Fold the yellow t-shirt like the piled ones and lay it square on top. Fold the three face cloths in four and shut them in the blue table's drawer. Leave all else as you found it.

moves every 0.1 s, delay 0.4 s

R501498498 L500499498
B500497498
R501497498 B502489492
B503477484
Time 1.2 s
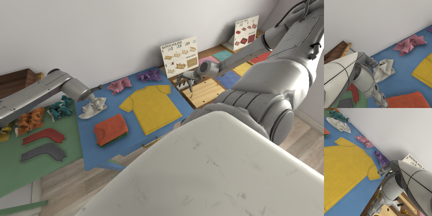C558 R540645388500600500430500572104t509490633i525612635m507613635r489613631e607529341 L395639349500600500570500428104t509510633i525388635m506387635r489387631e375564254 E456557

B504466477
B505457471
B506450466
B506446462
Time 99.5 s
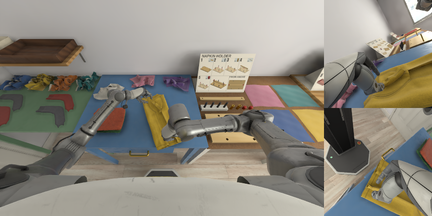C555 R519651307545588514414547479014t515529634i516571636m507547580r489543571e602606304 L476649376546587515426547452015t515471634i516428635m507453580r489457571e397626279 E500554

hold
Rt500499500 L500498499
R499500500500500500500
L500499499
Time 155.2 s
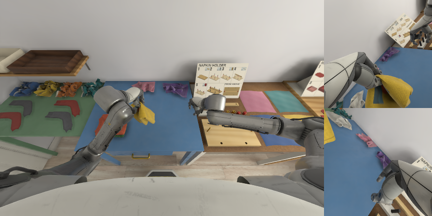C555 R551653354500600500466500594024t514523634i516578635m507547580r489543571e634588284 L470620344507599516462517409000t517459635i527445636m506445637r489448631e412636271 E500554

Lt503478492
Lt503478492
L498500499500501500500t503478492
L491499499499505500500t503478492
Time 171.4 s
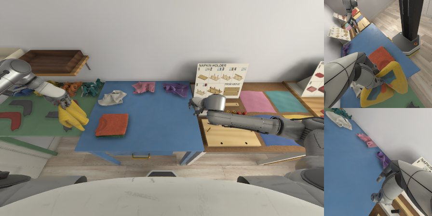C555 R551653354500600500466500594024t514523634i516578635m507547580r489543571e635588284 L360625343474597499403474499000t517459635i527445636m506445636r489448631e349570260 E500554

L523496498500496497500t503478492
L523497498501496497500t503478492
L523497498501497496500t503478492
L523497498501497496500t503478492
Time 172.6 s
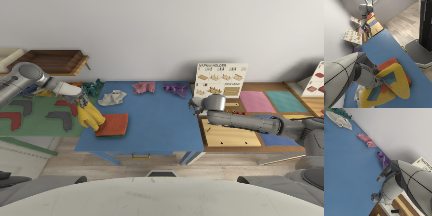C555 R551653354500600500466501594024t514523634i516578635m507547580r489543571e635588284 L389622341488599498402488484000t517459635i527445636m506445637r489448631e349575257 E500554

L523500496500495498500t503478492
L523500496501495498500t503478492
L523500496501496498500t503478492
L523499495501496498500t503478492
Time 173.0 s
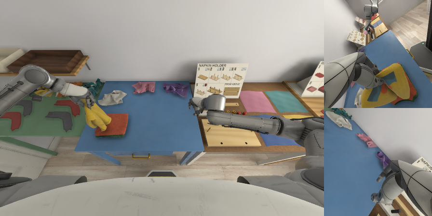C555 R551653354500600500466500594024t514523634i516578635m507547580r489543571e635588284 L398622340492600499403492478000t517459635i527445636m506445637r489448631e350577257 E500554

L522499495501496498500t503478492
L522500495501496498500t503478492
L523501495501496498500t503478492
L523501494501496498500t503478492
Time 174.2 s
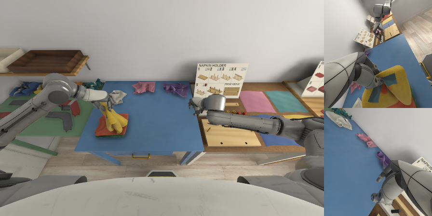C555 R551653354500600500466500594024t514523634i516578635m507547580r489543571e635588284 L427624336500600501409500460000t517459635i527445636m506445637r489448631e353587257 E500554

L522503495500495499500t503478492
L522504494500496500500t503478492
L522505495500496500500t503478492
L522506495500496500500t503478492
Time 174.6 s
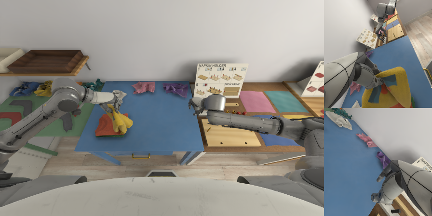C555 R551653354500600500466500594024t514523634i516578635m507547580r489543571e635588284 L437625334502600502412503453000t517459635i527445636m506445637r489448631e357594258 E500554

L519506495500496501500t503478492
L511503496t503478492
L503501498t503478492
Lt503478492
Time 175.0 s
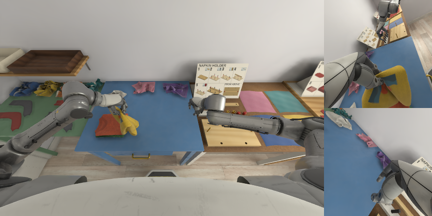C555 R551653354500600500466500594024t514523634i516578635m507547580r489543571e635588284 L446627332503600501415503447000t517459635i527445636m506445637r489448631e361601261 E500554

Lt503478492
Lt503478492
Lt503478492
Lt503478492
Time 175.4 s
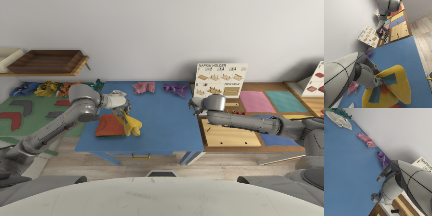C555 R551653354500600500466500594024t514523634i516578635m507547580r489543571e635588284 L450629331502600501416502445000t517459635i527445636m506445637r489448631e365605263 E500554

L499499499t503478492
Lt503478492
Lt503478492
Lt503478492
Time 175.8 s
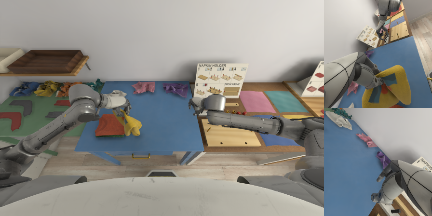C555 R551653354500600500466500594024t514523634i516578635m507547580r489543571e635588284 L450629331502600501416502445000t517459635i527445636m506445637r489448631e365605262 E500554

Lt503478492
L502501498500499500500t503478492
L509504497499497500500t503478492
L517508496499496501500t503478492
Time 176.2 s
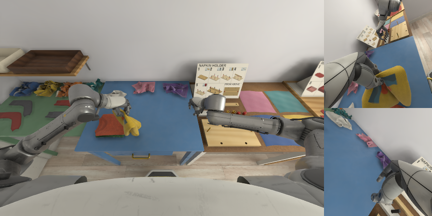C555 R551653354500600500466500594024t514523634i516578635m507547580r489543571e635588284 L449629331502600501416502445000t517459635i527445636m506445637r489448631e365605262 E500554

L521510496500495501500t503478492
L520510498499494502500t503478492
L519511501497496504500t503478492
L518512506496499506500t503478492
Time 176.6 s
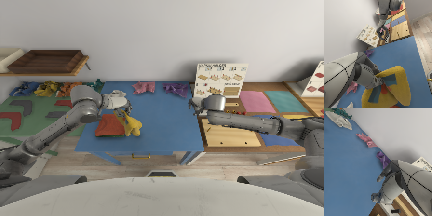C555 R551653354500600500466500594024t514523634i516578635m507547580r489543571e635588284 L452630331501600500418501443000t517459635i527445636m506445636r489448631e366607263 E500554

L516512511495500507500t503478492
L515511513494500508500t503478492
L515511513494500507500t503478492
L516510513495500507500t503478492
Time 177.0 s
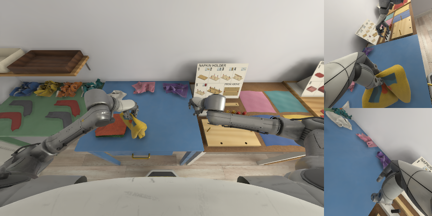C555 R551653354500600500466500594024t514523634i516578635m507547580r489543571e635588284 L460635331497600497422496438000t517459635i527446636m506445636r489448631e374614267 E500554

L516509513495500507500t503478492
L517509513495500507500t503478492
L517509512495500506500t503478492
L517509512496500506500t503478492
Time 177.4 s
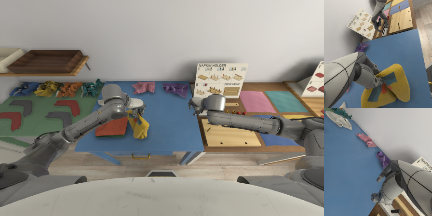C555 R551653354500600500466500594024t514523634i516578635m507547580r489543571e634588284 L466641336486598489423482439000t517459635i527446636m506445636r489448631e383615280 E500554

L517509512496500506500t503478492
L517509512496500506500t503478492
L516510512496500505500t503478492
L516511512496500505500t503478492
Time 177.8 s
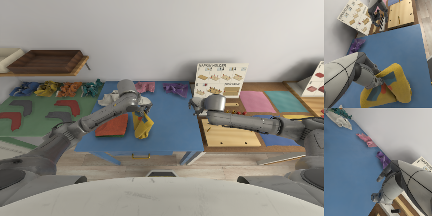C555 R551653354500600500466500594024t514523634i516578635m507547580r489543571e634588284 L473645342476595481425469441000t517459635i527446636m506445636r489448631e393615292 E500554

L515511512496500505500t503478492
L515511511496500505500t503478492
L515512511497500505500t503478492
L515512511497500505500t503478492
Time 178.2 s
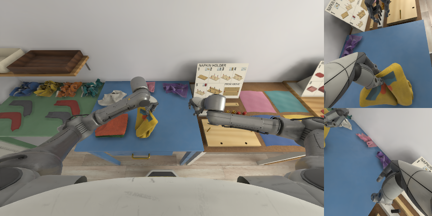C555 R551653354500600500466500594024t514523634i516578635m507547580r489543571e634588283 L479649347468591475428459443000t517459635i527446636m506445636r489448631e403614301 E500554

L514513511497500504500t503478492
L514513511497500504500t503478492
L514513511497500504500t503478492
L514513511497500504500t503478492
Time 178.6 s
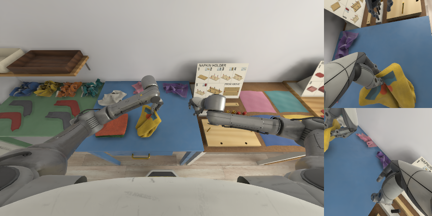C555 R551653354500600500466500594024t514523634i516578635m507547580r489543571e634588283 L486655352461586469432450446000t517459635i527446636m506445636r489448631e414612307 E500554

L514514510497500505500t503478492
L514514510497500505500t503478492
L513514510498500504500t503478492e528489511
L513514509498500503500t503478492e526485513
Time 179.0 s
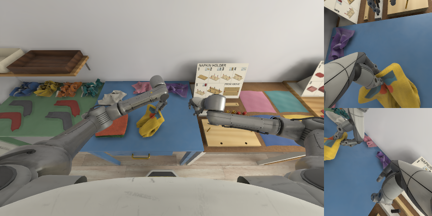C555 R551653354500600500466500594024t514523634i516578635m507547580r489543571e634588283 L492660357455582464436442449000t517459635i527446636m506445636r489448631e425610312 E500554

L513515510497500503500t503478492
L513515510497500504500t503478492
L513515509498501504500t503478492
L512515509498501504500t503478492
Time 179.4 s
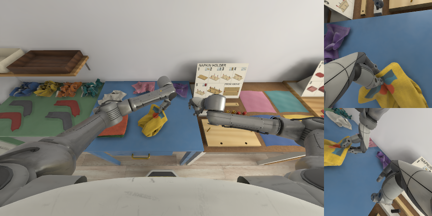C555 R551653354500600500466500594024t514523634i516578635m507547580r489543571e634588283 L498667361449576460440435453000t517459635i527446636m506445636r489448631e437607316 E500554

L512517508497500504500t503478492e554481498
L510515507498500503500t503478492e561479496
L505506505500500502500t503478492e542485494
Lt503478492e517494497
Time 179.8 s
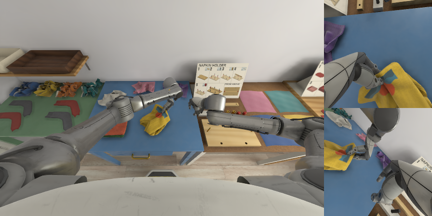C555 R551653354500600500466500594024t514523634i516578635m507547580r489543571e634588283 L503674366444570456445429456000t517459635i527446636m506445636r489448631e452601319 E500554

Lt503478492
L497499498t503478492
Lt503478492
Lt503478492
